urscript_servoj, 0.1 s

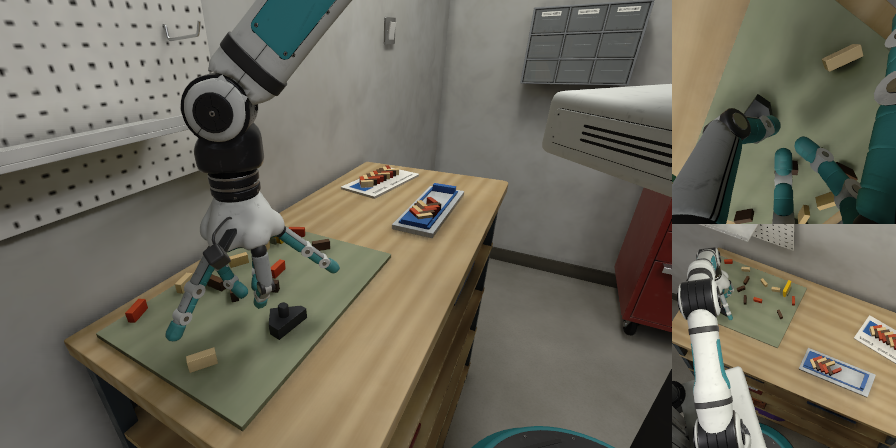R joints -80 58 77 0 45 57, 167 626 898, 0 -1 -100, 92 40 0, 22, tips 0 -19 147, 113 -37 129, 11 15 147, -11 15 147, -113 -36 130. Torso joints 785. Base. Camera -266 585 1207, 88 -16 -45, -20 -98 -3
servoj([-1.4027, 1.0048, 1.3467, -0.0074, 0.7925, 0.9968])
rq_move(219)
set_thumb([0.000, -0.019, 0.147])
set_index([0.113, -0.037, 0.129])
set_middle([0.011, 0.015, 0.147])
set_ring([-0.011, 0.015, 0.147])
set_little([-0.113, -0.036, 0.130])
set_torso([0.785])
set_base([0.000, 0.000, 0.0000])

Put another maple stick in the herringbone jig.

servoj([-1.4582, 1.1086, 1.1610, 0.0011, 0.8684, 1.1597])
set_thumb([0.000, -0.020, 0.147])
set_middle([0.011, 0.016, 0.147])
set_ring([-0.012, 0.015, 0.147])
set_little([-0.112, -0.037, 0.130])
